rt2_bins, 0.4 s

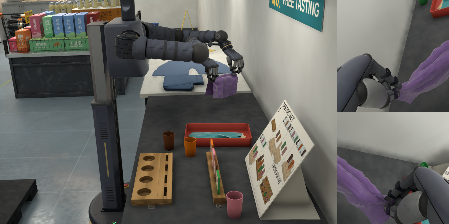R 469 51 195, 5 -4 -100, 84 -54 7, 0, tips 15 37 124, 21 51 126, 4 47 117, -12 52 122, -28 54 109. L 593 193 195, 4 -4 -100, -64 77 -6, 0, tips 13 -43 124, 22 -53 126, 5 -53 115, -12 -58 122, -28 -60 109. Base. Camera 379 -2024 785, -7 94 -35, 100 6 -4

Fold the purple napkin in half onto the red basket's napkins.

0 120 118 131 126 127 103 255 128 128 128 128 128 128 128 128 128 128 128 128 128 128 128 133 105 131 127 127 102 255 128 128 128 128 128 128 128 128 128 128 128 128 128 128 128 128 128 128
